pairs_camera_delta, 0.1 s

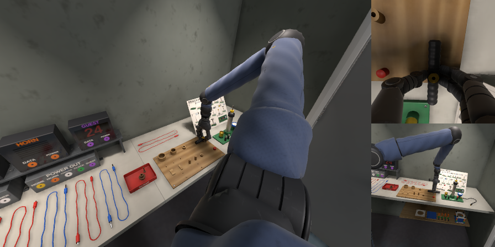R 140 118 1047, 0 83 56, -57 -46 68, 23, tips 0 -22 176, 15 23 178, -15 23 177. Base. Head -57 33. Camera 700, 0 -83 -55

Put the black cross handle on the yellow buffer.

position x=+0 y=-10 z=-6 grip=-15 thumb thumb_x=+0 thumb_y=+14 thumb_z=-5 index index_x=+0 index_y=-11 index_z=-4 middle middle_x=+0 middle_y=-9 middle_z=-3 | base forward=+0 left=+0 turn_left=+0.0
